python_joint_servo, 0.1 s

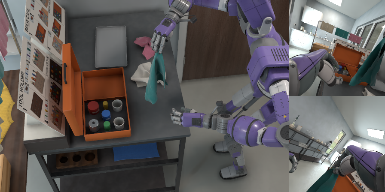R joints 99 40 -51 120 62 -55 28, 507 22 1212, 37 45 -82, 52 63 58, 0, tips 13 40 125, 22 49 125, 4 50 126, -12 47 122. L joints 31 93 -41 133 129 22 4, 443 208 1011, 38 -78 -50, -93 -29 -24, 30, tips 15 -25 124, 21 -69 125, 4 -70 125, -12 -70 122. Torso joints 447. Base. Camera 688 1182 2507, -6 -58 -81, -99 12 -2
right.servo_j([1.721, 0.690, -0.891, 2.091, 1.088, -0.958, 0.487])
right.gripper.move(0.000)
right.move_thumb(0.013, 0.040, 0.125)
right.move_index(0.022, 0.049, 0.125)
right.move_middle(0.004, 0.050, 0.126)
right.move_ring(-0.012, 0.047, 0.122)
left.servo_j([0.533, 1.615, -0.713, 2.319, 2.245, 0.380, 0.076])
left.gripper.move(0.030)
left.move_thumb(0.015, -0.025, 0.124)
left.move_index(0.021, -0.069, 0.125)
left.move_middle(0.004, -0.070, 0.125)
left.move_ring(-0.012, -0.070, 0.122)
torso.move(0.447)
base.move(0.000, 0.000, 0.000)

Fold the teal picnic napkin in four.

right.move_thumb(0.019, 0.071, 0.110)
right.move_index(0.019, 0.031, 0.116)
right.move_middle(0.005, 0.041, 0.121)
left.servo_j([0.511, 1.554, -0.730, 2.364, 2.306, 0.485, 0.069])
left.move_thumb(0.015, -0.024, 0.125)
left.move_index(0.021, -0.070, 0.125)
